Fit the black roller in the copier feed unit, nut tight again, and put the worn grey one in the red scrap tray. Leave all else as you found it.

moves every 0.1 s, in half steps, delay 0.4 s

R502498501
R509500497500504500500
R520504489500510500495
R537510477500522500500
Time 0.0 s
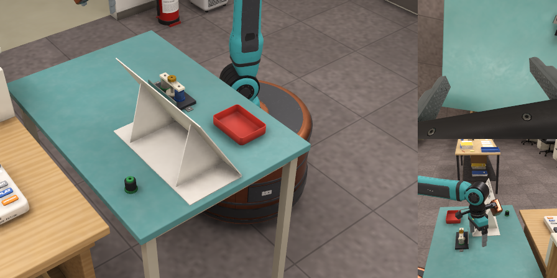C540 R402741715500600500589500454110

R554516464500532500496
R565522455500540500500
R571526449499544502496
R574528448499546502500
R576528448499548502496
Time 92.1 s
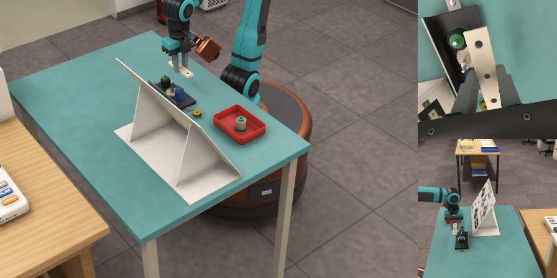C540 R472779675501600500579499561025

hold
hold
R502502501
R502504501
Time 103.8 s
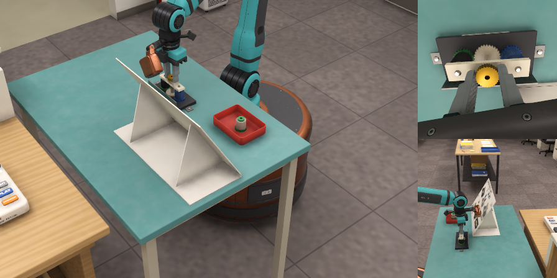C540 R466785671500600500573500432029

R502500501500636500500
R502500501500636500500
R502500501500636500500
R502500501498636499500
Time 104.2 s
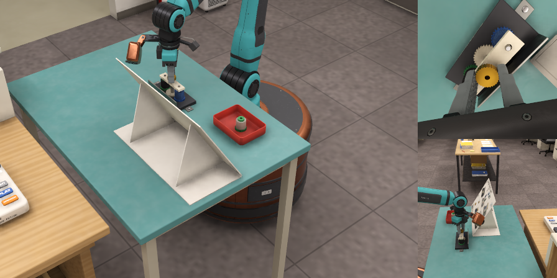C540 R466785671500600500498500400029

R502500501498636499500
R502500501498630499500
R502500501501590498500
R502500501501546498500
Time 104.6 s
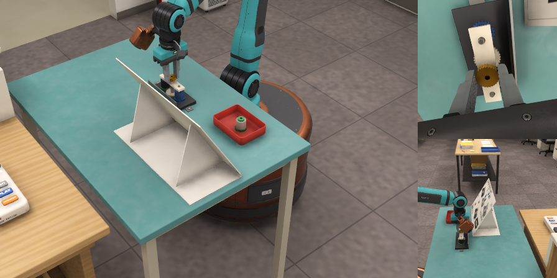C540 R466785671499600500418500443029

hold
hold
hold
R502500501500494500510
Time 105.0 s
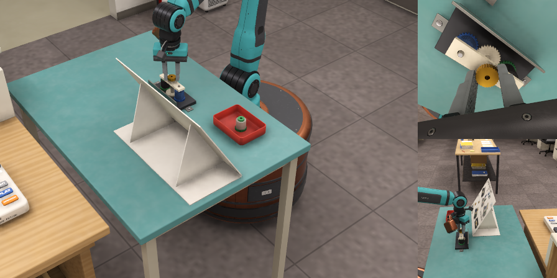C540 R466785671500600500400500508029

R502500501500484500509
R502500501500446500500
R502498501500406500500
R502498501500378500500
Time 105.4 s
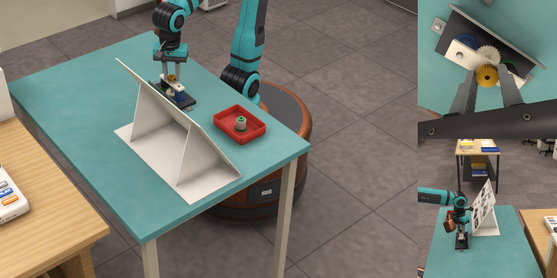C540 R466785671500600500401500511033

R502498501500368500500
R501498503500366500500
R501498503500366500500
R501498503499366502500
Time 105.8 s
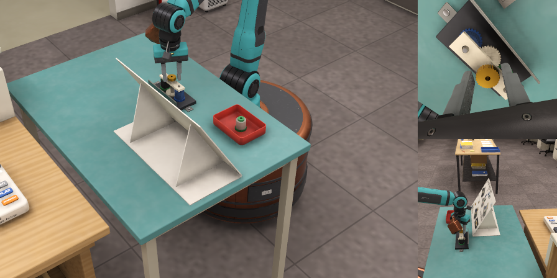C540 R466785671500600500403500474038

R502498501499366502500
R502496501499366502500
R502496501500366500500
R501498503500368500500
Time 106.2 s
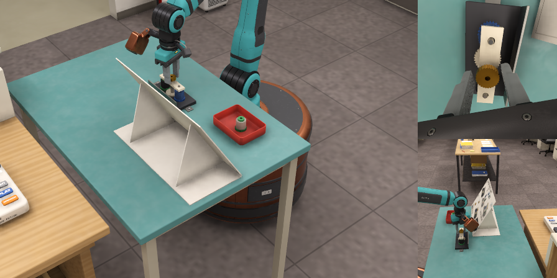C540 R466785671500600500453501412038

R501498503498368499500
R501498503498368499500
R502498501498366499500
R500498500500366500500
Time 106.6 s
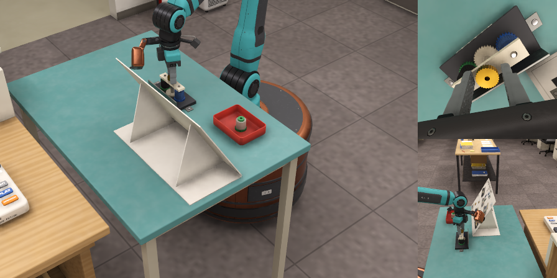C540 R466785671500600500523500403038

R500498500500366500500
R500498500500366500500
R502498501500366500500
R501498503500366500500
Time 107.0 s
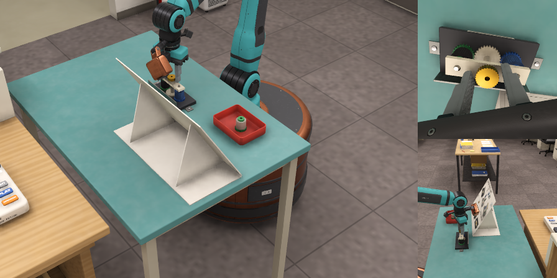C540 R466785671500600500592500460038

R501496503500368500500
R501498503500368500500
R502498501500366500500
R502498501500366500500
